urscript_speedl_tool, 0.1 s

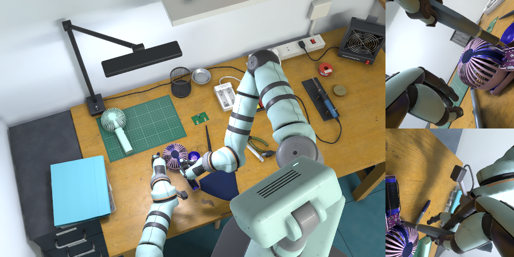R -26 1330 589, -47 63 62, -69 18 -70, 2, tips 12 29 105, 13 48 105, 6 37 53. L -125 1406 617, -28 88 38, 4 41 -91, 9, tips 12 -29 104, 17 -50 105, 4 -50 105. Camera 1460, 0 88 48, 100 0 0

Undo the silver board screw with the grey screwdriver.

speedl(in_tool([0.005, -0.003, 0.010, 0.62, 0.01, 0.57]), a=5) # right
rq_move(255) # right
set_thumb([0.000, 0.000, 0.000]) # right
set_index([0.000, 0.000, 0.000]) # right
set_middle([0.000, 0.000, 0.000]) # right
speedl(in_tool([0.000, 0.000, 0.000, 0.00, 0.00, 0.00]), a=5) # left
rq_move(228) # left
set_thumb([0.000, 0.000, 0.000]) # left
set_index([0.000, 0.000, 0.000]) # left
set_middle([0.000, 0.000, 0.000]) # left
